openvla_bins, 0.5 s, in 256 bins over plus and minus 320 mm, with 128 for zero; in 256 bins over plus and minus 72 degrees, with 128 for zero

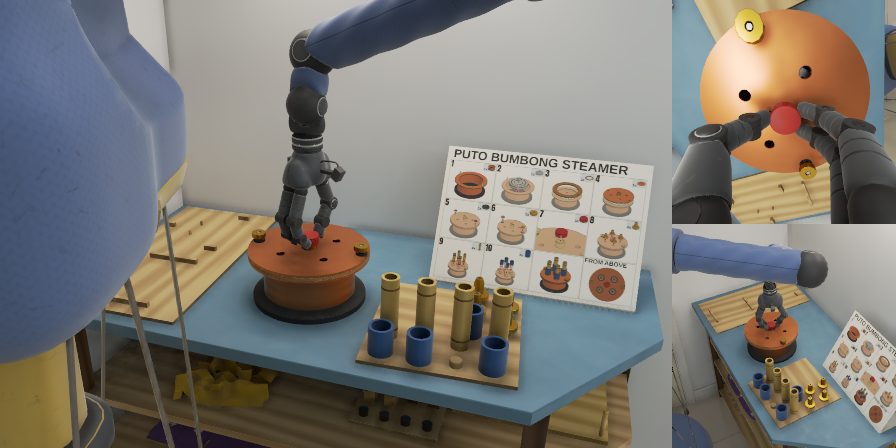R -54 18 1336, 0 92 40, -65 30 -70, 31, tips 0 -27 176, 15 26 178, -15 26 178. Base. Camera 696, 0 -92 -40

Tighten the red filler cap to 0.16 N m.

128 128 127 129 214 165 28 128 128 128 128 128 128 128 128 128 128 128 128
